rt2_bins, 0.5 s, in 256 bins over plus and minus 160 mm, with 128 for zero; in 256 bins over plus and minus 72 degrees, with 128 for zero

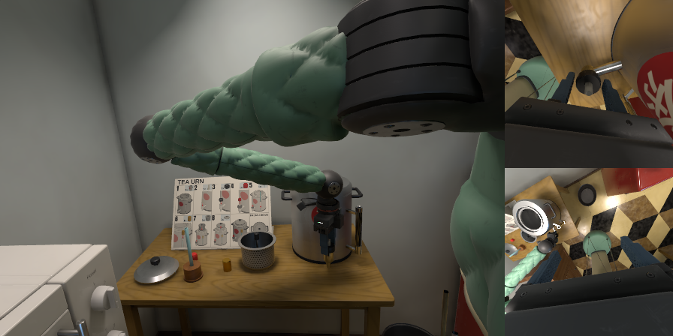R 687 1 704, 0 0 -100, 0 -100 0, 110. L 563 328 111, 0 0 -100, 93 -38 0, 51. Base. Camera -262 317 595, 93 27 -25, 26 -96 -8

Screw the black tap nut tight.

0 128 128 128 128 128 128 0 128 128 128 128 128 125 183 128 128 128
